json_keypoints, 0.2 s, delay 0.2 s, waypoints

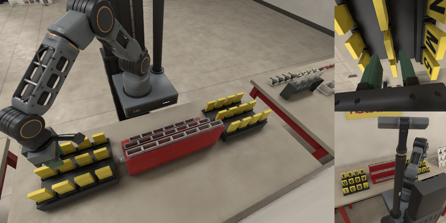R 382 -376 134, 1 -1 -100, 100 -4 1, 32. Base. Camera 730 -173 658, -57 32 -76, 42 91 6
{"arm": {"points": [381.5, -374.8, 253.9, 356.2, -374.8, 133.7, 408.3, -376.6, 134.1]}, "base": [0.0, 0.0, 0.000]}

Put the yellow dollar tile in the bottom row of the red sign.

{"arm": {"points": [380.9, -370.8, 208.5, 364.0, -371.0, 88.4, 399.3, -372.4, 88.7]}}
